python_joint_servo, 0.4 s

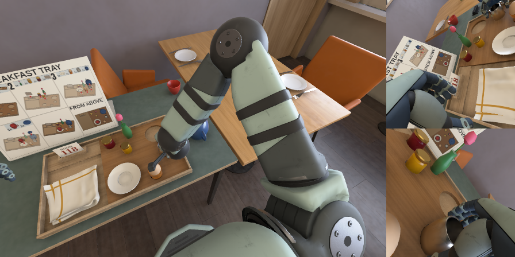R joints 126 4 40 126 45 35 16, 459 -71 48, 10 0 -99, 99 9 10, 67, tips 12 -1 104, 18 79 106, 3 79 105, -11 79 103. L joints 149 80 52 113 67 -20 -90, 434 334 200, 0 -1 -100, -77 64 -1, 44, tips 13 -11 104, 18 -67 106, 4 -68 106, -10 -68 102. Torso joints 678. Base. Head -26 53. Camera 120 -31 603, 54 -27 -80, -44 -90 0
right.servo_j([2.193, 0.074, 0.691, 2.205, 0.788, 0.616, 0.285])
right.gripper.move(0.067)
right.move_thumb(0.012, -0.001, 0.104)
right.move_index(0.018, 0.079, 0.106)
right.move_middle(0.003, 0.079, 0.105)
right.move_ring(-0.011, 0.079, 0.103)
left.servo_j([2.604, 1.404, 0.910, 1.972, 1.172, -0.350, -1.571])
left.gripper.move(0.044)
left.move_thumb(0.013, -0.011, 0.104)
left.move_index(0.018, -0.067, 0.106)
left.move_middle(0.004, -0.068, 0.106)
left.move_ring(-0.010, -0.068, 0.102)
torso.move(0.678)
base.move(0.000, 0.000, 0.000)
head.move(-0.457, 0.926)

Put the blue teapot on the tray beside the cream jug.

right.servo_j([2.259, 0.107, 0.710, 2.235, 0.785, 0.567, 0.263])
right.gripper.move(0.068)
right.move_middle(0.003, 0.080, 0.105)
right.move_ring(-0.010, 0.079, 0.102)
left.servo_j([2.605, 1.405, 0.911, 1.974, 1.173, -0.350, -1.571])
left.move_thumb(0.014, -0.011, 0.105)
left.move_middle(0.003, -0.068, 0.106)
left.move_ring(-0.010, -0.069, 0.102)
